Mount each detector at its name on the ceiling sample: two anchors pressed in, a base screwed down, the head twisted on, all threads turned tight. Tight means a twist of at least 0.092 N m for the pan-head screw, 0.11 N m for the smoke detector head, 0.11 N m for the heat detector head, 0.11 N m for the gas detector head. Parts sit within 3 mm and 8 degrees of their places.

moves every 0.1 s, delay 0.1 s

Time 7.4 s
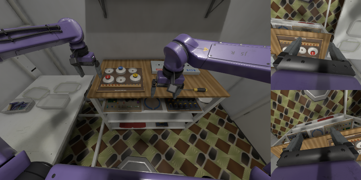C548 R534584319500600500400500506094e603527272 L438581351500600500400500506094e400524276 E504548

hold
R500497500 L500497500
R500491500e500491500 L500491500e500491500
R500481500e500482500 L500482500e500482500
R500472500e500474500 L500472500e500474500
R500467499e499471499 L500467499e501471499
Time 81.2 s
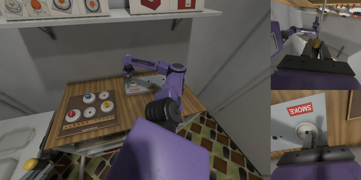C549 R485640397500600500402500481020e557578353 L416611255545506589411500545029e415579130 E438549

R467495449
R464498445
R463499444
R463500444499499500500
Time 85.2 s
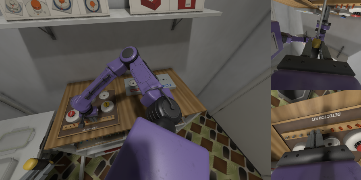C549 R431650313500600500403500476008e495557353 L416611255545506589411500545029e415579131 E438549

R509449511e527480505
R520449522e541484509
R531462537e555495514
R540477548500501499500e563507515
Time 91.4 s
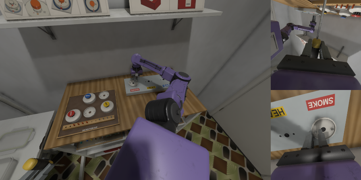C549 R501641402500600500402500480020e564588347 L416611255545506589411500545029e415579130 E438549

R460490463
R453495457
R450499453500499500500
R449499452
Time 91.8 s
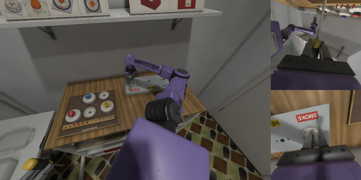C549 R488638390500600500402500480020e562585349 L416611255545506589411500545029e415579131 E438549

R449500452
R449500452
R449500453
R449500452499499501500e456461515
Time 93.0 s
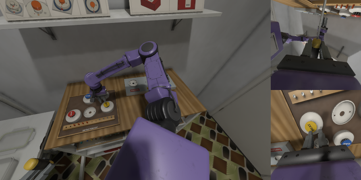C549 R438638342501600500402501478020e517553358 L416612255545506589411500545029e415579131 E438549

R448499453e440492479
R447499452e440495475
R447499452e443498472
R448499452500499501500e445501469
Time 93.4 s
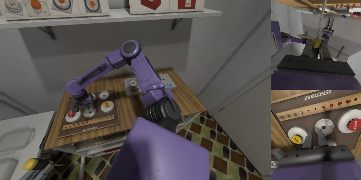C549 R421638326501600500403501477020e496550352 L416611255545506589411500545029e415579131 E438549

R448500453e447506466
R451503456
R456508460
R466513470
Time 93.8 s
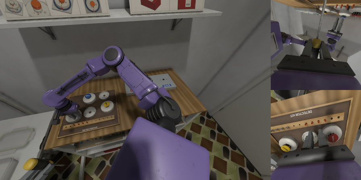C549 R405638311501600500403501477020e478551340 L416611255545506589411500545029e415579131 E438549

R479516482
R490515493
hold
hold
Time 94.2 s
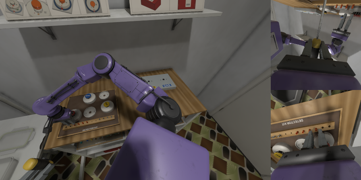C549 R398644305501600500403501476020e470555333 L416611255545506589411500545029e415579131 E438549

hold
hold
R499508500e499507501
R500516500e497512501
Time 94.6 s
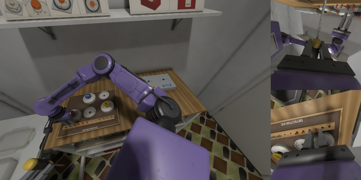C549 R398644305500600500403500476020e469555333 L416611255545506589411500545029e415579131 E438549

R500521500
R500518500
R500512500
R500507499
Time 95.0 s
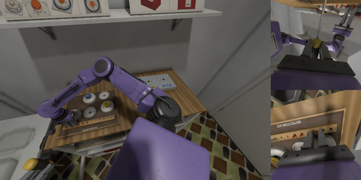C549 R398650304500600500403500476020e468559332 L416611255545506589411500545029e415579130 E438549

R500503500
hold
hold
R500500500500499500480
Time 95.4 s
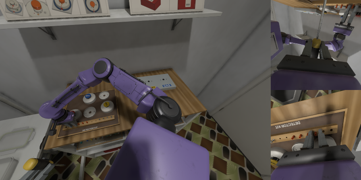C549 R398652304500600500403500476020e468560332 L416611255545506589411500545029e415579131 E438549

hold
hold
hold
R501497500
R501481500
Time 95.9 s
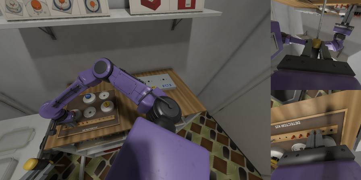C549 R398652304500600500403500476007e468560332 L416611255545506589411500545029e415579131 E438549

R503464502
R513455511e521473514
R528458521500501500500e532474524
R542471533e544480534
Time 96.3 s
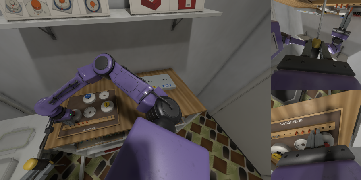C549 R399643305500600500403500475007e471554334 L416611255545506589411500545029e415579131 E438549

R551483541e550485536
R556494544e555492536
R557499545500501499500e559497534
R558501544e561501530
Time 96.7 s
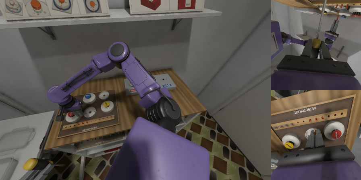C549 R413635317499600500403499476007e486548345 L416611255545506589411500545029e415579130 E438549

R558501545e562505526
R558501545e566510523
R558501546e569515519
R558501546500501499500e570521514
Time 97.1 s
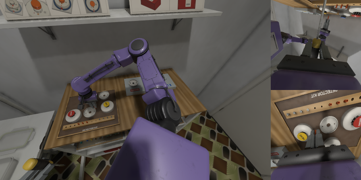C549 R432635333499600500403499477007e508549355 L416611255545506589411500545029e415579131 E438549

R558501546e572528509
R558501545
R558501545
R557501544
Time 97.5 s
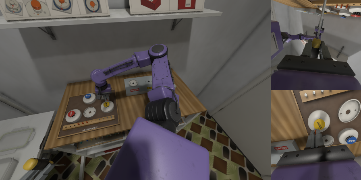C549 R451635348499600500402499478007e532558359 L416611255545506589411500545029e415579131 E438549

R557502544
R557502545500501499500
R558502545
R558501546
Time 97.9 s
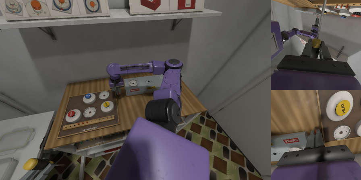C549 R469635363499600499402499478007e554576355 L416611255545506589411500545029e415579131 E438549

R559501546501501498500
R559501546
R559501546
R559501546e515521480
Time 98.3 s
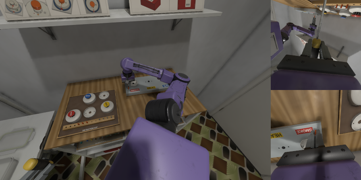C549 R488635378499600499402499479007e565591346 L416611255545506589411500545029e415579131 E438549

R559501546500501499500e510518484
R559502546e506516488
R557502545e503511492
R553505541501501499500e501509495
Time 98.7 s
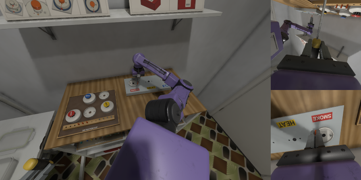C549 R507635394499600499402499480007e569598340 L416611255545506589411500545029e415579131 E438549

R546508536e498508497
R532513524e497509498
R518516513
R507514504
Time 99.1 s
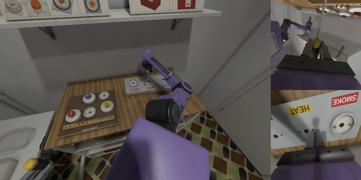C549 R522637406499600500402499481007e569600339 L416611255545506589411500545029e415579131 E438549

hold
hold
hold
R500503500
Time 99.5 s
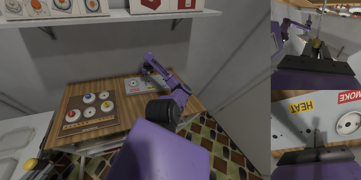C549 R524640407500600500402500481007e569602338 L416611255545506589411500545029e415579131 E438549

R500505501
R500508500
R501508500
R501507500
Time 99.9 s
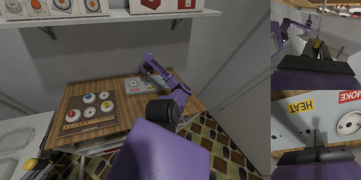C549 R524642407500600500402500481007e569602338 L416611255545506589411500545029e415579131 E438549

hold
R500501500
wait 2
R500506500
R500511500
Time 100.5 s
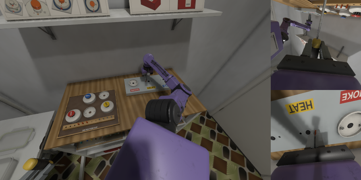C549 R524644407500600500402500481007e569603337 L416611255545506589411500545029e415579131 E438549

R500512500
R500508500500500500510
R500503500500500500507
hold
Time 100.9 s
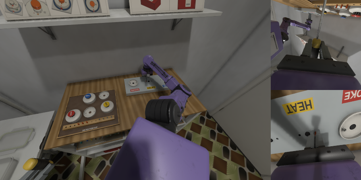C549 R524647407500600500402500481014e569604337 L416611255545506589411500545029e415579130 E438549

hold
R500500500500500500486
hold
R500501500
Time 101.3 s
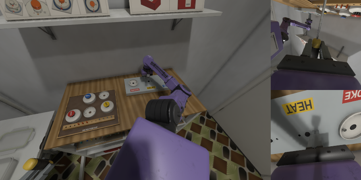C549 R524647407500600500402500481000e569604337 L416611255545506589411500545029e415579131 E438549

R500503500e498505499
R500507499
R500511499
R500513500
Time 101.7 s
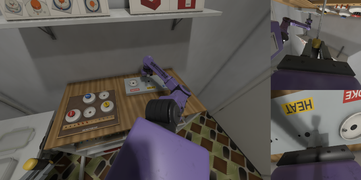C549 R524648407500600500402500481000e568605337 L416611255545506589411500545029e415579131 E438549

R500514500
hold
hold
hold
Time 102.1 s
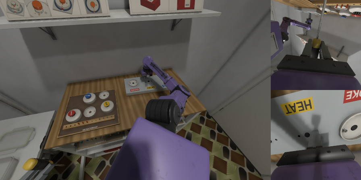C548 R524648409500600501402500480000e568605338 L416611256545505589411500545029e415579132 E438549

R501504500
R500494499
R494482494e503495500
R484472487
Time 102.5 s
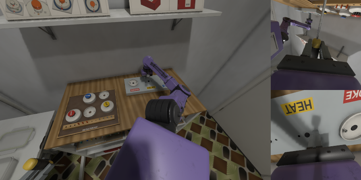C549 R524648407500600500402500481000e568604337 L416611255545506589411500545029e415579131 E438549

R470472474
R457482463500499500520e503488504
R449492457e501490505
R446498456e497490508
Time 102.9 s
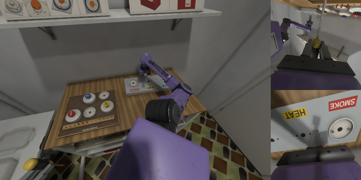C549 R516640401500600501402500480012e569601338 L416611255545506589411500545029e415579131 E438549

R445500455e495488511
R445500454e491485515
R445500453e487481519
R445500453499499501500e482476523
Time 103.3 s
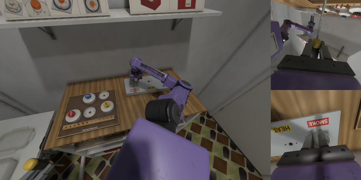C549 R498639385500600500402500480020e568597341 L416611255545506589411500545029e415579130 E438549

R444500454e476469527
R444500455e470460530
R445500455500499501500
R445499455
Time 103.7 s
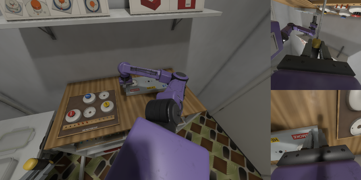C549 R480639370500600500402500479020e561588350 L416611255545506589411500545029e415579131 E438549

R446499455
R445499455
R445500455
R444500454499499501500
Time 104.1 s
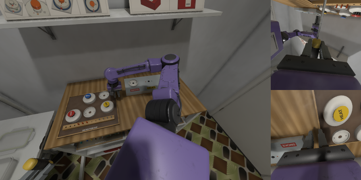C549 R462639355500600501402501478020e543564358 L416611255545506589411500545029e415579131 E438549

R444500454e425463494
R444500454e427474489
R444500454e430482485
R444500453e433487481
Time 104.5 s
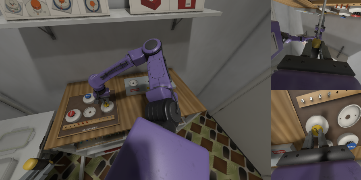C549 R444639340501600500403501478020e518549357 L416611255545506589411500545029e415579131 E438549

R444500453500499501500e435492477
R444500453e437497473
R443500453e440501470
R444500454e444504467
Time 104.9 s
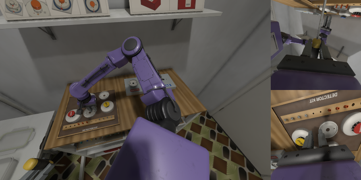C549 R426640324501600501403501477020e496546350 L416611255545506589411500545029e415579131 E438549

R448502458499499501500e451508468
R455505464e458511470
R469510475e471512479
R482513485
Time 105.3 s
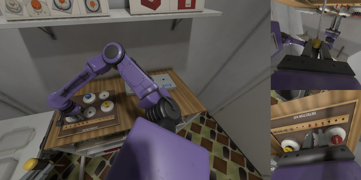C549 R409640310501600500403501476020e478548339 L416611255545506589411500545029e415579131 E438549

R492511494
hold
hold
hold
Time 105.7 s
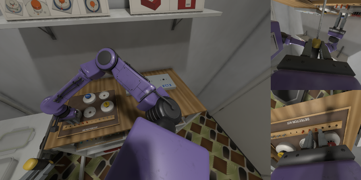C549 R404644306501600500403501476020e473551335 L416611255545506589411500545029e415579131 E438549

R500509500
R500517500
R500521500
R499518500
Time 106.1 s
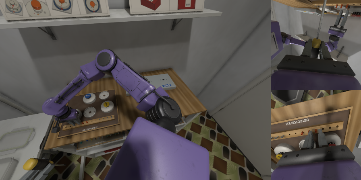C549 R404647306500600500403500476020e473552335 L416611255545506589411500545029e415579131 E438549

R500512500
R500507499
hold
R500501500
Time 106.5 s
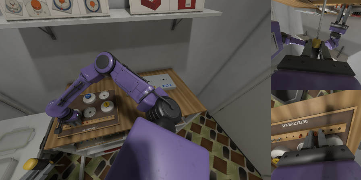C549 R404651306500600500403500476020e471554334 L416611255545506589411500545029e415579131 E438549

hold
R501500501500500500480
hold
hold
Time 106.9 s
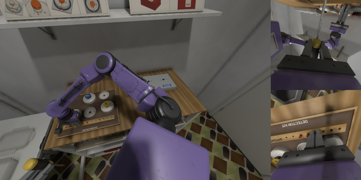C549 R404651306500600500403500476007e471554334 L416611255545506589411500545029e415579131 E438549

R500500500
R500490500e503497502
R500473499e507488503
R507459505e517479509
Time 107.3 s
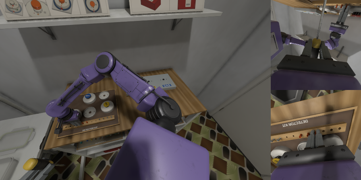C549 R404650306500600500403500476007e471554334 L416611255545506589411500545029e415579131 E438549

R519455514e528474516
R534464526e540476524
R546477535e549482530
R554489540500501499500e554489532
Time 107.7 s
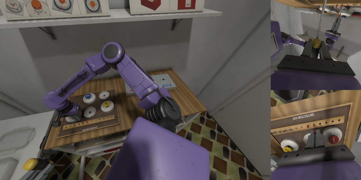C549 R411637311499600500403499476007e479546340 L416611255545506589411500545029e415579131 E438549

R557496543e559495532
R557500543e561501529
R557501543e564506526
R557501543e565511522
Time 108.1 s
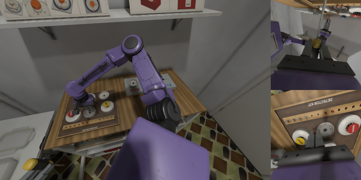C549 R429635325499600500403499477007e498544350 L416611255545506589411500545029e415579131 E438549

R558501543e570516519
R558501543500501499500e572522514
R558501543e574531509
R557501543e576545504
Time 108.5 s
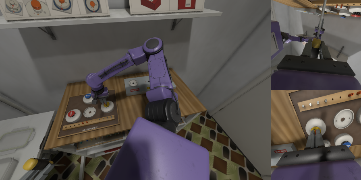C549 R448635340499600500403499477007e522549357 L416611255545506589411500545029e415579131 E438549

R557501542
R557501541
R557502541
R557502542
